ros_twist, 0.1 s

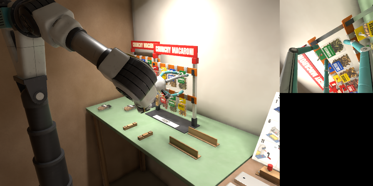R 624 -354 288, 98 -19 1, 17 85 -50, 88, tips 0 -38 200, 65 38 200, -33 19 200. Base. Camera -272 -926 572, 67 67 -32, 69 -72 -6

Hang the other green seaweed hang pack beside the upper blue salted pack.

twist: {linear: {x: -0.103, y: 0.020, z: 0.011}, angular: {x: 0.00, y: 0.00, z: 0.00}}
gripper: {position: 0.089}
thumb: {thumb_x: 0.000, thumb_y: 0.000, thumb_z: 0.000}
index: {index_x: 0.000, index_y: 0.000, index_z: 0.000}
middle: {middle_x: 0.000, middle_y: 0.000, middle_z: 0.000}
cmd_vel: {linear: {x: 0.000, y: 0.000}, angular: {z: 0.00}}
